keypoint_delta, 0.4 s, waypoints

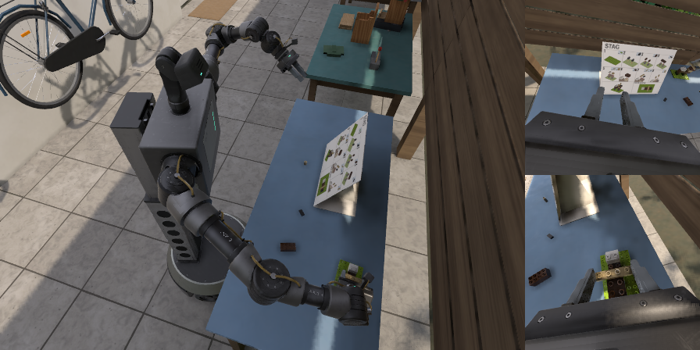R 323 1046 358, 29 65 70, 93 0 -38, 63. L 183 780 1192, 71 57 -40, -49 0 -87, 30. Base. Camera 1170, 0 79 62, 100 0 0

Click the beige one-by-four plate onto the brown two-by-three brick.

R501505501507500497491500504 L500500500
